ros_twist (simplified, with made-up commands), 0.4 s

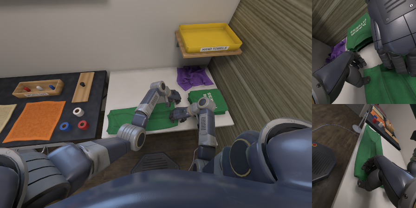R 354 -176 837, 0 0 -100, 18 98 0, 37, tips 15 21 124, 21 72 125, 4 73 125, -12 73 122, -28 75 109. L 490 -175 836, 0 0 -100, -18 98 0, 37, tips 15 -20 124, 21 -72 126, 4 -73 125, -12 -73 121, -27 -76 109. Base. Head -6 60. Camera 100 -8 1536, 49 -5 -87, -11 -99 0

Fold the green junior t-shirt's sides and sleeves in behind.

right_twist: {linear: {x: -0.001, y: 0.001, z: -0.048}, angular: {x: 0.00, y: 0.00, z: 0.00}}
right_gripper: {position: 0.037}
right_thumb: {thumb_x: 0.000, thumb_y: 0.000, thumb_z: 0.000}
right_index: {index_x: 0.000, index_y: 0.000, index_z: 0.000}
right_middle: {middle_x: 0.000, middle_y: 0.000, middle_z: 0.000}
right_ring: {ring_x: 0.000, ring_y: 0.000, ring_z: 0.000}
right_little: {little_x: 0.000, little_y: 0.000, little_z: 0.000}
left_twist: {linear: {x: 0.001, y: 0.001, z: -0.047}, angular: {x: 0.00, y: 0.00, z: 0.00}}
left_gripper: {position: 0.037}
left_thumb: {thumb_x: 0.000, thumb_y: 0.000, thumb_z: 0.000}
left_index: {index_x: 0.000, index_y: 0.000, index_z: 0.000}
left_middle: {middle_x: 0.000, middle_y: 0.000, middle_z: 0.000}
left_ring: {ring_x: 0.000, ring_y: 0.000, ring_z: 0.000}
left_little: {little_x: 0.000, little_y: 0.000, little_z: 0.000}
cmd_vel: {linear: {x: 0.000, y: 0.000}, angular: {z: 0.000}}
head: {pan: 0.00, tilt: 0.00}
